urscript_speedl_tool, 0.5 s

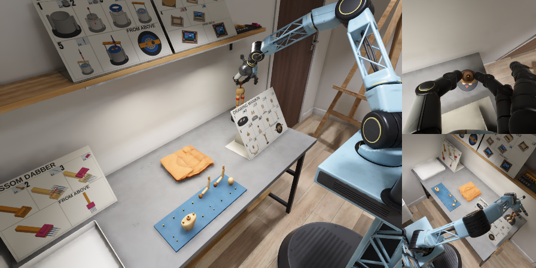R 233 596 1453, -22 83 52, 92 0 39, 25, tips 0 -27 176, 30 97 176, 0 21 178, -30 97 175. Base. Camera 880, -3 57 82, 100 6 0

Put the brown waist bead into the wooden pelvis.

speedl(in_tool([-0.016, 0.000, 0.021, 0.00, 0.00, 0.00]), a=5)
rq_move(238)
set_thumb([0.000, 0.000, 0.000])
set_index([0.000, 0.000, 0.000])
set_middle([0.000, 0.000, 0.000])
set_ring([0.000, 0.000, 0.000])
set_base([0.000, 0.000, 0.000])
